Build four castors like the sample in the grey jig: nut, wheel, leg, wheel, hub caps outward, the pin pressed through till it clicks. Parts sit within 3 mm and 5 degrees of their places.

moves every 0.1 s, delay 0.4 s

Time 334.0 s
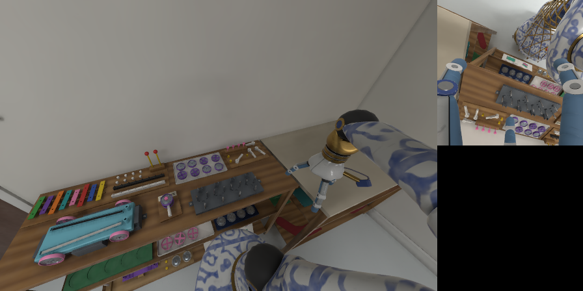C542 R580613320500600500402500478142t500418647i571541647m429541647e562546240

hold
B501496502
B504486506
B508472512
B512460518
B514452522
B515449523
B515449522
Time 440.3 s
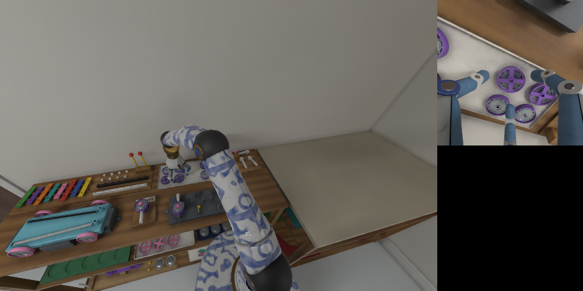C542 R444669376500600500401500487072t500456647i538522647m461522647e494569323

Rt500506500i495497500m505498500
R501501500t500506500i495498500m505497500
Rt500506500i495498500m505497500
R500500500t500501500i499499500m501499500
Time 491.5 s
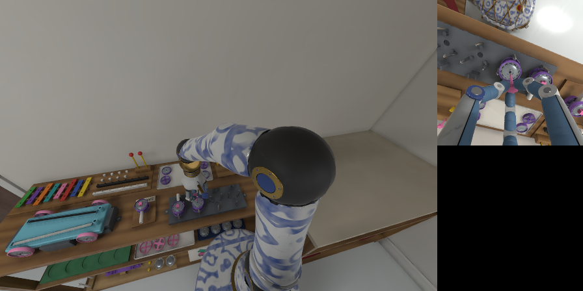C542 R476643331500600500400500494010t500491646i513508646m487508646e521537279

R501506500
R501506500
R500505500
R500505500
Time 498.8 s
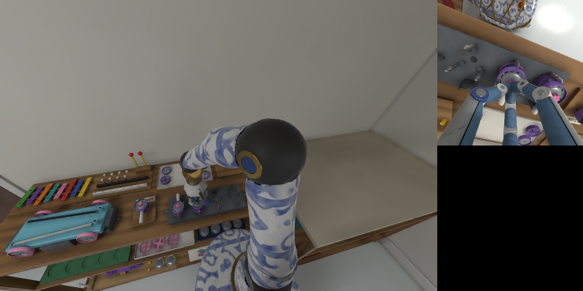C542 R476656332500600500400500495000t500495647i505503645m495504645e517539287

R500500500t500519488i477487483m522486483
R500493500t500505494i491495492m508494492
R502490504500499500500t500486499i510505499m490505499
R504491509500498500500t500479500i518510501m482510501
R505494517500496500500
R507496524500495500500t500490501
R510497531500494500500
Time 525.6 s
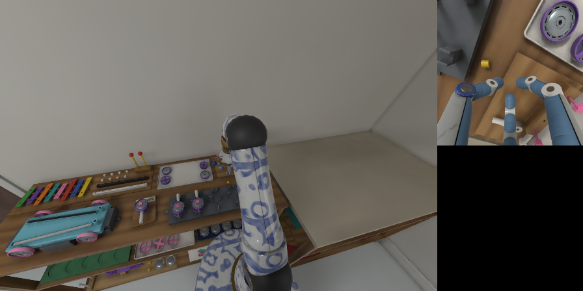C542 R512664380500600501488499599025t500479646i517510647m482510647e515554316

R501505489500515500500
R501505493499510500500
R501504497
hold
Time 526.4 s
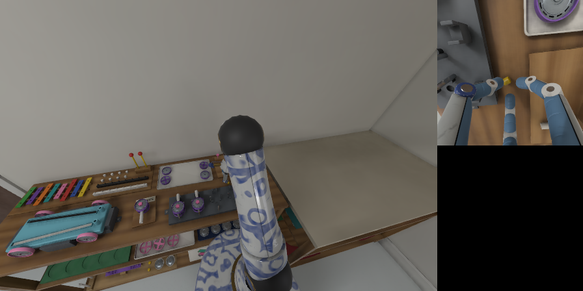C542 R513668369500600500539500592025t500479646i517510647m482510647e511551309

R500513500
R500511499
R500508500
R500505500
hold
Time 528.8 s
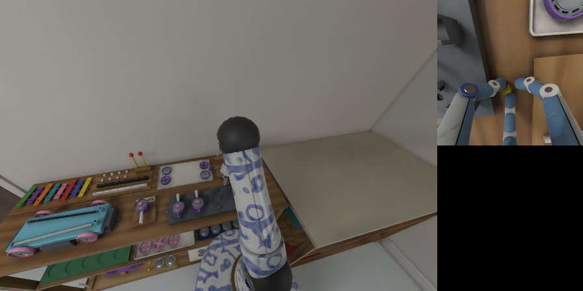C542 R513675369500600500537500593019t500483646i515509647m485509646e510554313

Ri495497500
Ri495497500
Rt500504498i496498497m505497498
Rt500507497i493496495m509495496
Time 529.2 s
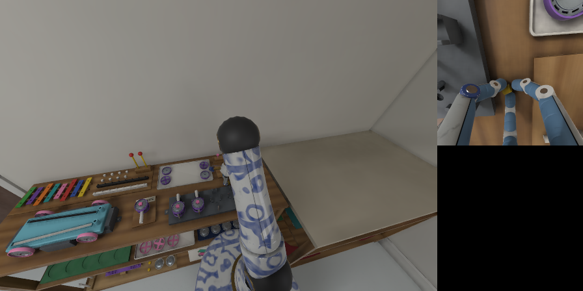C542 R513675369500600500537500593013t500484647i510505647m485509647e510554313

Rt500507497
hold
R500500500501499499500i498499499m505494497
hold
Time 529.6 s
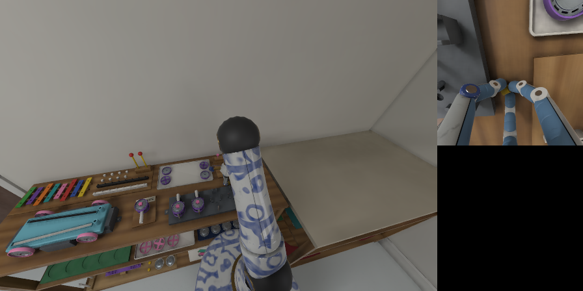C542 R513675369500600500537500593010t500484647i505503647m485509647e510554313

Rm505493497
R500500500
hold
hold
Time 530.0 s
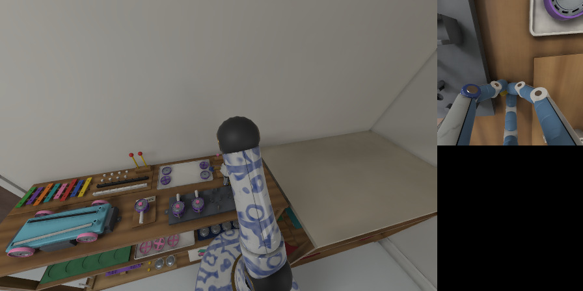C542 R513675369500600500537500593004t500487646i502501644m489509646e510553313

Ri499499499m504494497
R500500500t500502499i499500500m502498499
Rt500499500i500501500m500501500
Ri501501500m499501500
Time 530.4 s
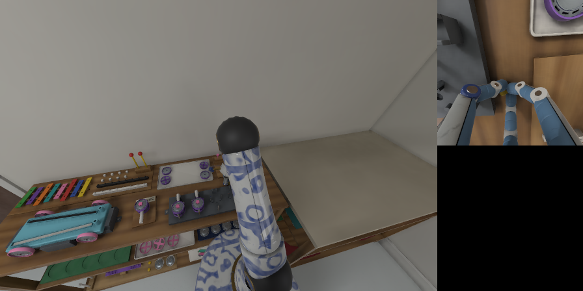C542 R513674369501600501537499593003t500487646i502501644m489508646e510553313

Rt500498500i502501500m498501500
Rt500497500i503501500m498501500
Rt500495500i505503500m496502500
Ri511506501m496501500
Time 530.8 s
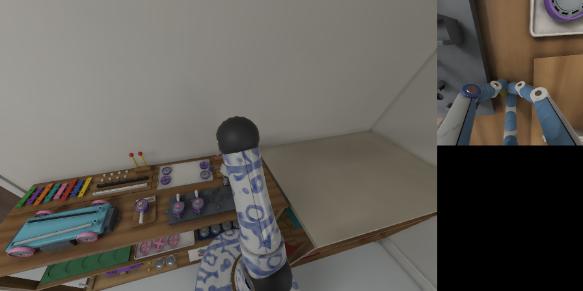C542 R513674369501600501537499593005t500486646i502502645m488509646e510553313

Rt500498501i511506502m497500501
hold
Ri504503501
Ri502501501m500499500
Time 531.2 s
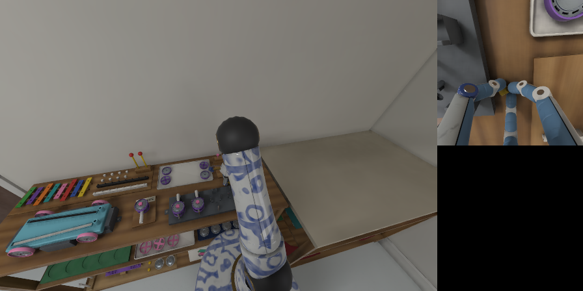C542 R513674369501600501537499593011t500483646i505503644m486510646e510553313

hold
hold
hold
R501500499
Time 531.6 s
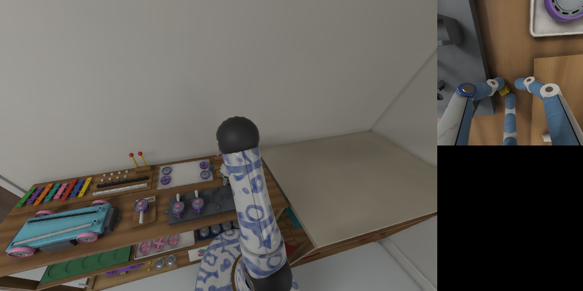C542 R513674369501600501537499593022t500481647i516509646m483510647e510553313

R502500498
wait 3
Rt500505500i496498500m504498500
R500499499i495497500m505497500
Rt500505500m505497500
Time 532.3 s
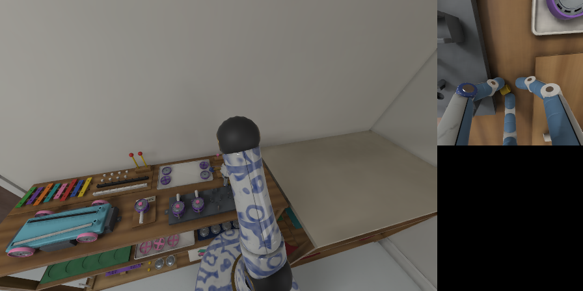C542 R513674369501600501537499593023t500481647i516509647m483510647e510553313

Rt500504499i495497498m505497498
Rt500506497i493496496m507496496
Rt500505497i495497497
R501500500t500506498i496498498m506494497
R501500499t500505498
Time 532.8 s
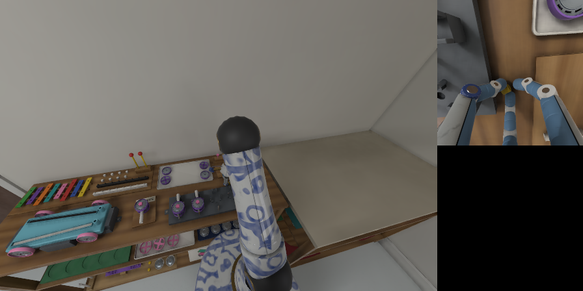C542 R513674369501600501537499593014t500485647i512507647m487508647e510553312

R501500499m505493497
hold
Rt500504498m504493497
Ri499500500m503493497
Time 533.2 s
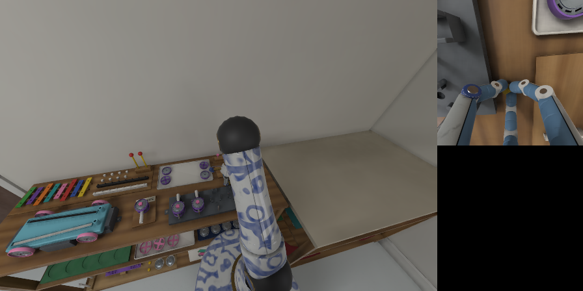C542 R514674369501600501537499593007t500487646i507504644m489509646e510553312

hold
hold
R500500501500498500500i501500500m503494498
R499500503500495500500
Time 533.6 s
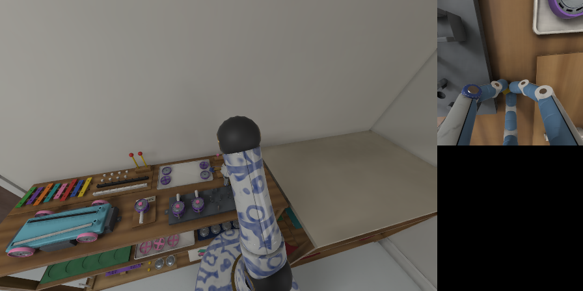C542 R514674368501600501537499593007t500487646i506504644m489508646e510553312

R499500505500488500500
R498500505500480500500
R498500504500474500500i499499500m505494497
R498500503500469501500t500505498i498499499m506494496
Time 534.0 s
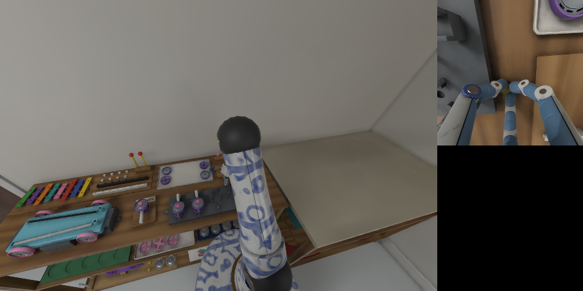C542 R514674369501600501534499594008t500486646i507504644m488508647e510553312

R499500503500466501500
R499500502501465500500i499500500m505494497
R499500501501468500500
R499500501500472500500
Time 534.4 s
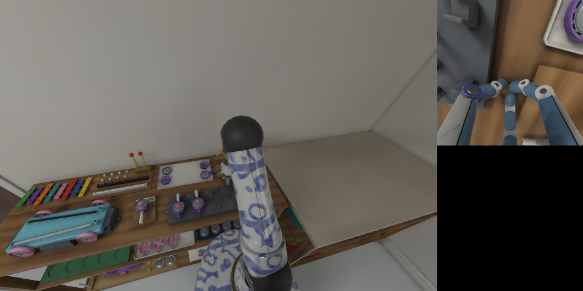C542 R513674371501600500502500600008t500487646i507503644m487507647e512553314

R500500501500480500500t500504498i500501500m504495497
R500500500500487500500t500503499i501501501m503496498
R500500499500494500500t500502499i502501501
hold
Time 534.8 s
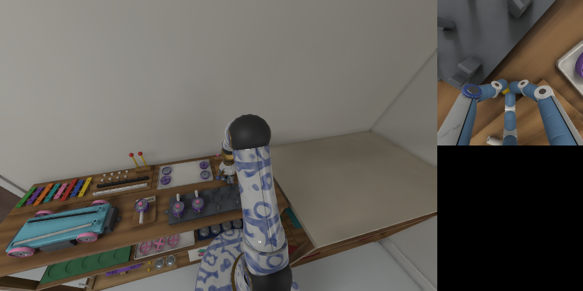C542 R512674372501600501453500588007t500487646i506503644m488507647e516553315

Ri502501501m502497499
hold
Rt500502499
Rt500501500i499500500m501499500
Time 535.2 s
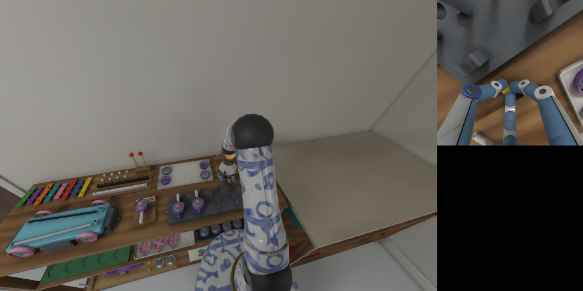C542 R512674372501600501438500579008t500486647i507504645m487507647e518553315

Rt500499500i500500499m500500499
Rt500498500m499500500
Rt500498500i502501500m498501500
Rt500497500i503502501m497501500
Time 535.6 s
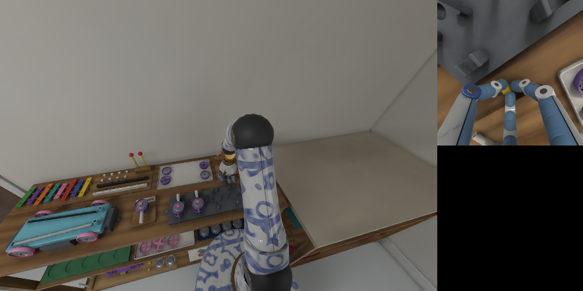C542 R512674371501600501438500579010t500486647i508505645m487508647e518553315

Rt500495500i507504501m495502500
Rt500496500i507504501m497502500
Ri506503501m498501500
Ri504502501
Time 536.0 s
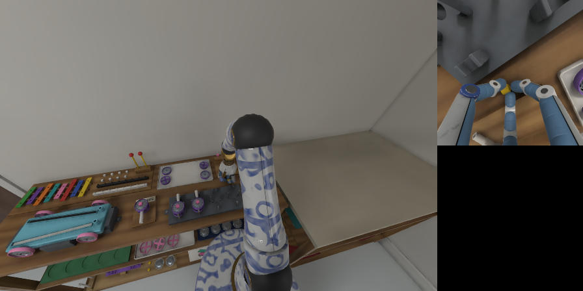C542 R512674371501600501439500579013t500484647i509505645m486509647e518553315

hold
hold
hold
R500499500
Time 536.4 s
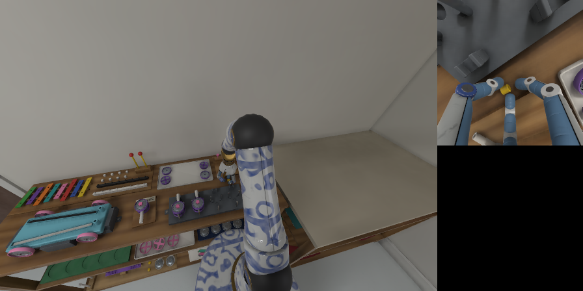C542 R512674371501600501439500579024t500479647i516509646m482510647e518553315

R500498500
R500494500
R501490500500497500500
R504488501500485500500
R506488501500472500500
R508491501500462501500
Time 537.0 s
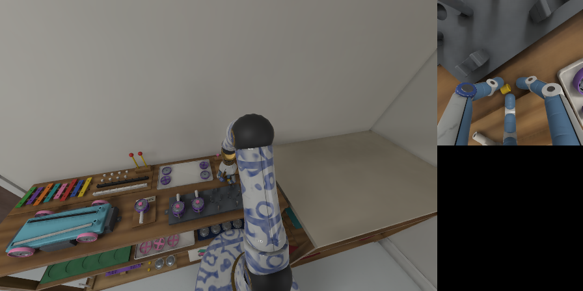C542 R512674371501600501439500579025t500479647i517510646m482510647e518553315

R508495502500458501500
R505498501500458500500
R501499500500462500500
R500500500500470500500
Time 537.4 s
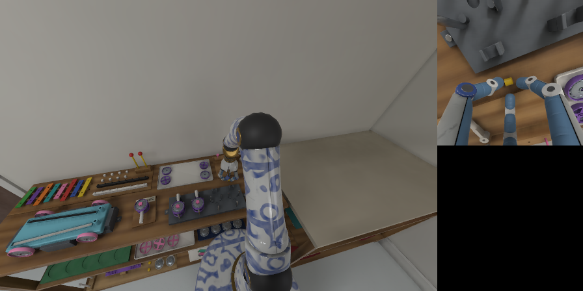C542 R514669372501600501418500557025t500479647i517510646m482510647e521551313

R500501500501479500500
R500501500501489500500
R500500500500497500500
hold
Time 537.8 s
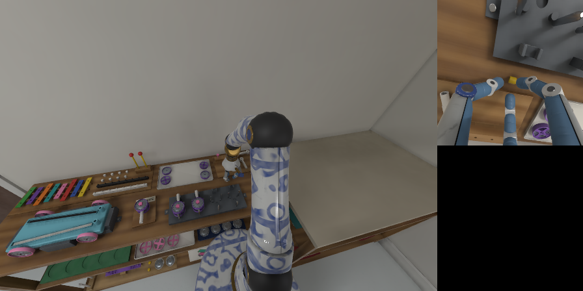C542 R516668372500600500400500500025t500479647i517510646m482510647e527551313

hold
R501504499500497500500
R501510500500493500500
R501511500500493500500
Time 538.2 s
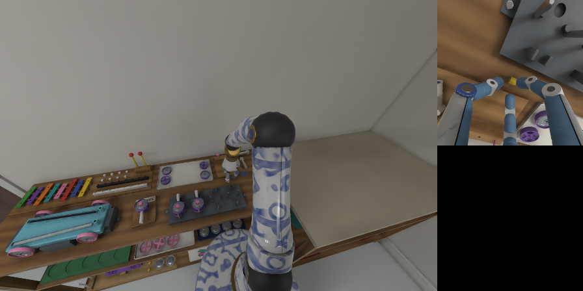C542 R516668372500600501401500486025t500479647i517510646m482510647e528551313

R501510500500496500500
R501508500
R501505500
R500503500
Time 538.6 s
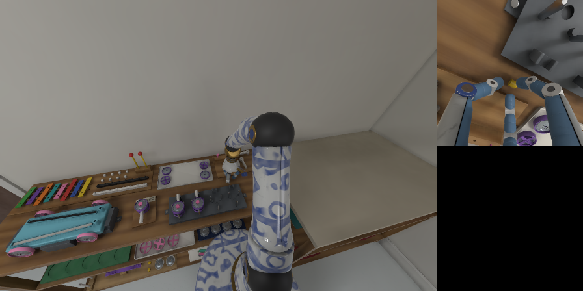C542 R516671372500600500402500479025t500479647i517510646m482510647e529552314

R500502500
hold
hold
hold
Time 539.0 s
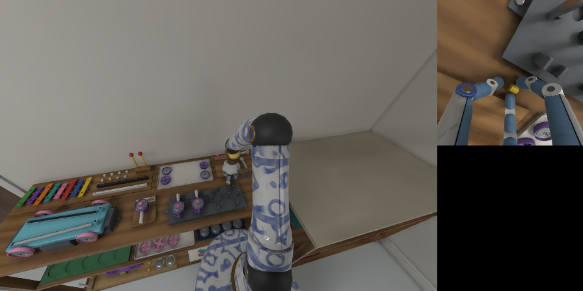C542 R516674372500600500403500477025t500479647i517510646m482510647e529553316

R500500500t500506500i496498500m505497500
hold
Rt500506500i496498500m505497500
Rt500502499i498499499m503499498
Rt500504498i495497498m506497497
Rt500504497i493496496m507496496
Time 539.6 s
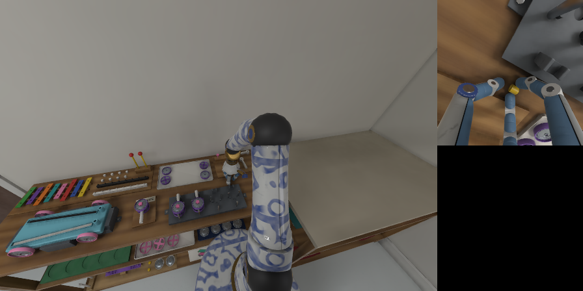C542 R516675372500600500403501477020t500482647i516509646m484509647e529553317

Rt500504498i493497497
Ri494498497
Rt500501500
hold
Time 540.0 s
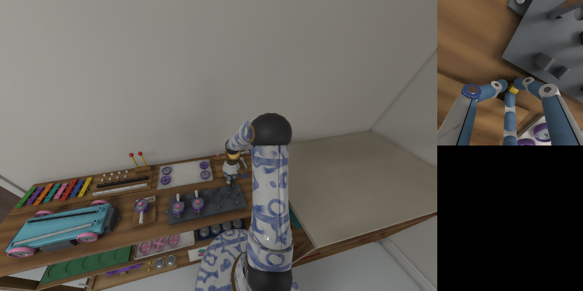C542 R516675372500600500403501477012t500488645i514507646m488506646e529553317

hold
hold
hold
hold
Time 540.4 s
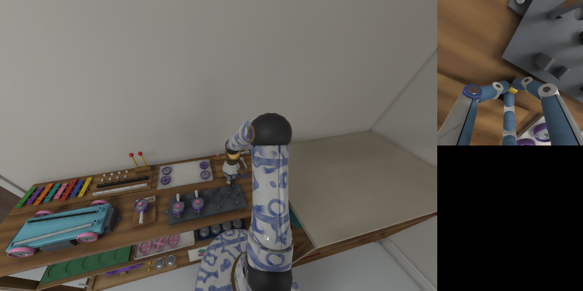C542 R516675372500600500403501477009t500490644i513505645m488505645e529554317

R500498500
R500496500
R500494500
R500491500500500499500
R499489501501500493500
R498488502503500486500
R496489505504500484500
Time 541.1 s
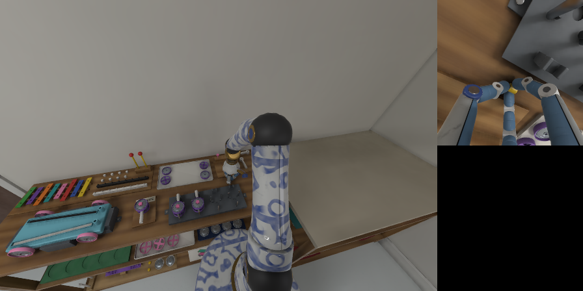C542 R516674372500600500403501477009t500490644i513505645m488505645e529553316

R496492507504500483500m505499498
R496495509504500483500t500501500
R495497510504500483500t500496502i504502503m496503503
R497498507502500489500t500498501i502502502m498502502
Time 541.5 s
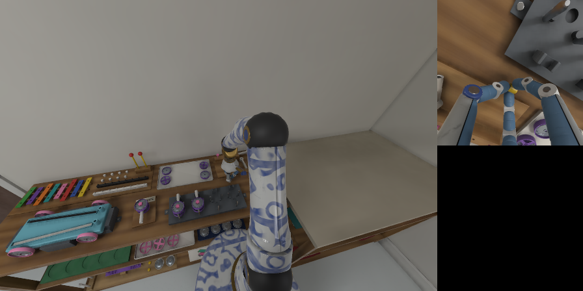C542 R516669373511599503403511477006t500490644i511505645m489505645e524551314

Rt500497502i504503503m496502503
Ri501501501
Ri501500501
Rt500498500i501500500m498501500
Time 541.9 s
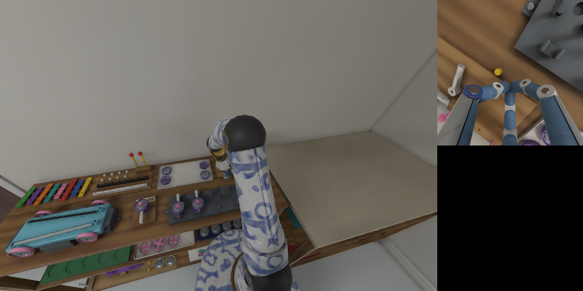C542 R515667376532595508408533478002t500491644i508505643m493504643e512554314

R504499500498496503500t500493500i506503500m494504500
R508498500495491507500t500492500i507504500m493504500
R511498500493487510500
R513499500493485511500
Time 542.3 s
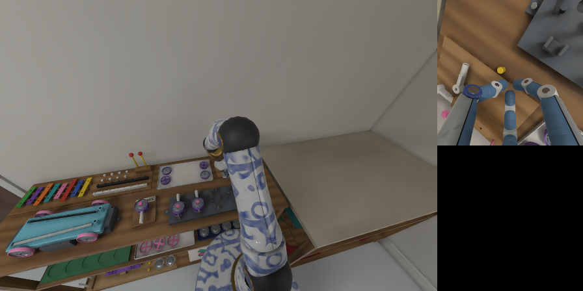C542 R515666377538592509410539479010t500487647i512507646m489506647e510554314

R514500500494484512500
R513500500494484512500
R512501501495485511500
R511503501496486511500
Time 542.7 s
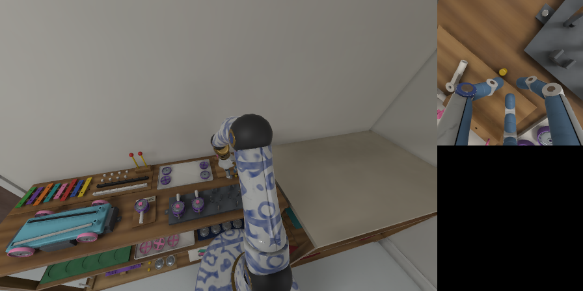C542 R518666377526596506411527462025t500479647i518510646m482510647e517553314

R510503500498489509500
R508502500499491507500
R503501500499495504500
R501500500
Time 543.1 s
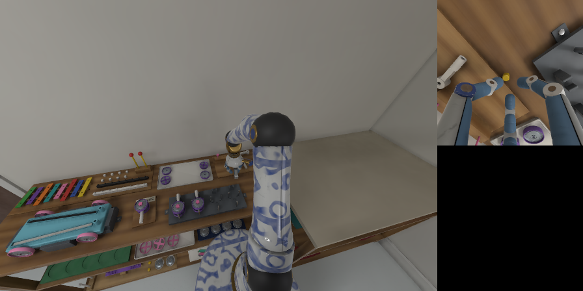C542 R523667377509600502420508441026t500479647i519511646m482510647e529552315

hold
hold
R501505499
R501511498
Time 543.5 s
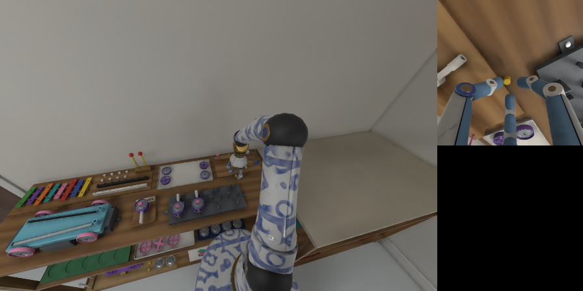C542 R526667377500600500426500432027t500479647i519511646m482510647e536553315

R501513498
R501511499
R500509500
R500506500
R500503499
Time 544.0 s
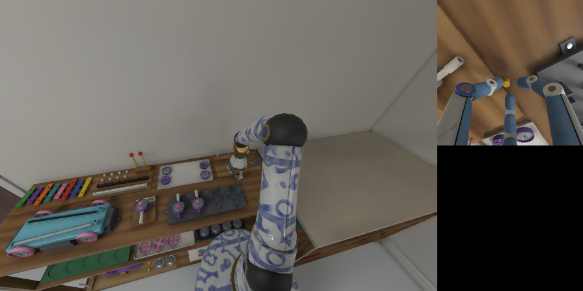C542 R526670377500600500426500432027t500479647i519511646m482510647e537554317

R500501500
hold
R500500500
hold
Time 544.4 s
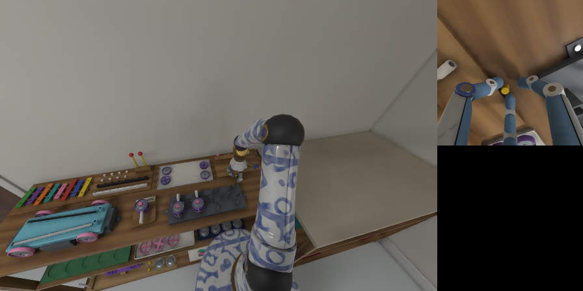C542 R526674376500600500426500432027t500479647i519511646m482510647e537555319

hold
Rt500503500i498499500m503499500
Rt500505500i496498500m505497500
R500500501t500505500
Rt500505500i496498500m505497500
Ri496498500m503498500
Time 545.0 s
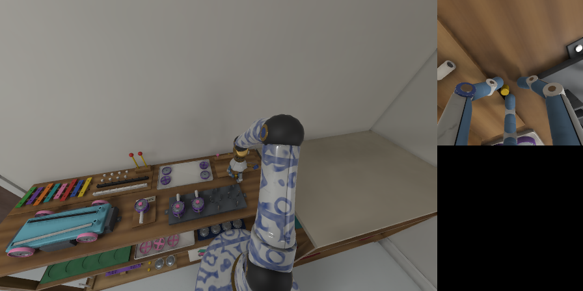C542 R526674376500600500426500432026t500479647i519511646m482510647e537555319

Rt500503499i497498499m504498498
Rt500502498i498498498m504497497
Rt500505498i497498498m506495497
R500500501m504495498
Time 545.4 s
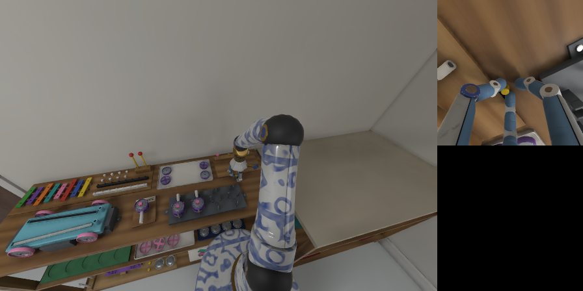C542 R526674377500600500426500432016t500484647i514508647m487508647e537556319

hold
R500499501i498499500m504495498
hold
R500500500
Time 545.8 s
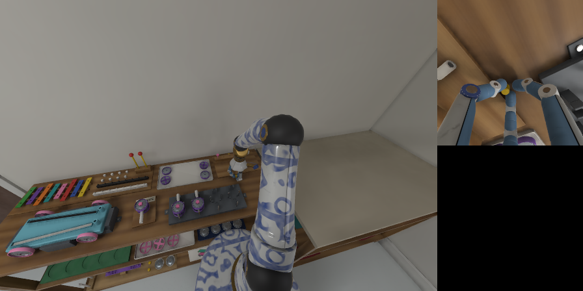C542 R526674377500600500426500432011t500485646i511506645m488508646e537556319

R500500498m505494497
R500500496
R501499495
R502499495
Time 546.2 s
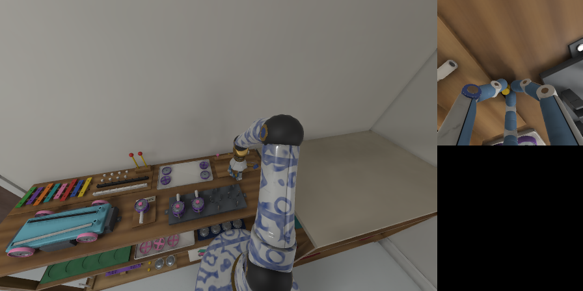C542 R526674377500600500426500432010t500486647i509505645m488508647e537556319

R501500496
R500501498
R500500499
hold
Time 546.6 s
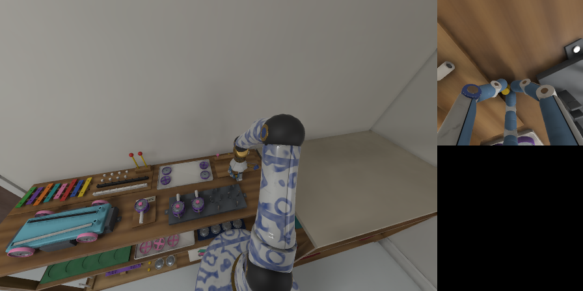C542 R526674375500600500426500432010t500486647i509505645m488508647e537555318

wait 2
Rt500502499m502497499
Rt500501500m501500500
Rt500499500i501501500m499500500
Rt500498500i502501500m498501500
Rt500498499i503502500
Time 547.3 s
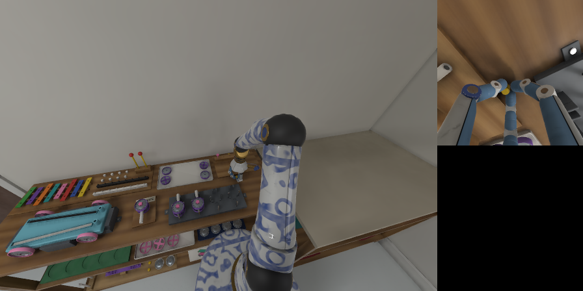C542 R527674374500600500426500432010t500486647i509505645m488508647e537555318

Rt500497499i503502500m497501499
Rt500496500i505503501m496501499
Rt500497500i505503501
Ri504502501
